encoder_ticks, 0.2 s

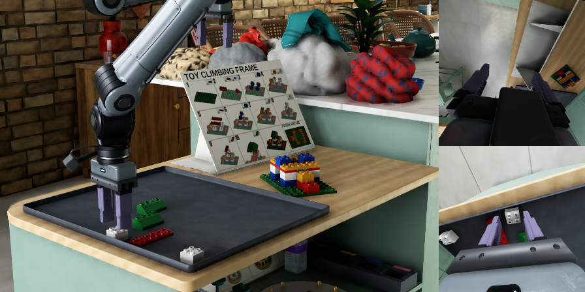R joints -28 46 -90 83 34 -32 75, -184 -283 49, 0 0 -100, 8 100 0, 48. L joints 23 -6 -13 82 1 -106 13, 546 118 326, 0 0 -100, 0 -100 0, 94. Torso joints 682. Base. Camera -1076 -1389 540, 72 66 -24, 68 -74 0
1727,2572,1021,2996,2439,1681,2900,48,2312,1985,1895,2978,2061,847,2201,94,682,0,0,2048

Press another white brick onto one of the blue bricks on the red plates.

1732,2560,1027,2974,2425,1689,2909,48,2312,1985,1895,2978,2061,847,2201,94,682,0,0,2048
